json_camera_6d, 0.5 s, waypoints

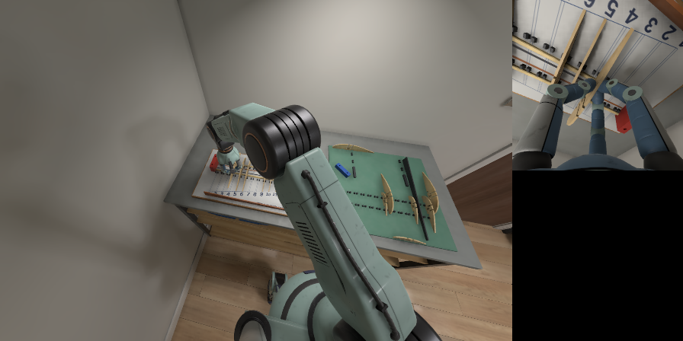R -111 -4 790, 5 55 83, -98 -15 16, 0, tips 0 -11 146, 5 4 146, -6 4 146. Base. Camera 737, 0 -54 -84
{"arm": {"position": [-0.111, -0.004, 0.790], "rotation": [-0.209, 0.819, -0.535, -0.977, -0.148, 0.155], "gripper": 0.000, "thumb": [0.000, -0.011, 0.146], "index": [0.005, 0.004, 0.146], "middle": [-0.006, 0.004, 0.146]}, "base": [0.000, 0.000, 0.000]}

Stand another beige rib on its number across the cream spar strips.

{"arm": {"position": [-0.111, 0.005, 0.804], "rotation": [-0.187, 0.826, -0.532, -0.981, -0.130, 0.143], "gripper": 0.005, "thumb": [0.000, 0.004, 0.139], "index": [-0.012, -0.007, 0.133], "middle": [0.011, -0.007, 0.133]}, "base": [0.000, 0.000, 0.000]}
